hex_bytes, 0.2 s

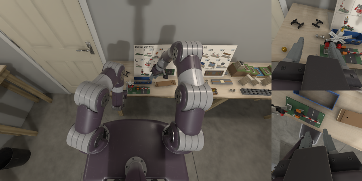R 140 688 508, -24 97 0, 83 21 51, 33. L -109 742 456, 5 43 90, 100 0 -6, 67. Base. Head 0 60. Camera 867, 0 87 49, 100 0 0

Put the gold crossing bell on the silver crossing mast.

800800800800800800A657CC7368267F26607F369D800800800800800
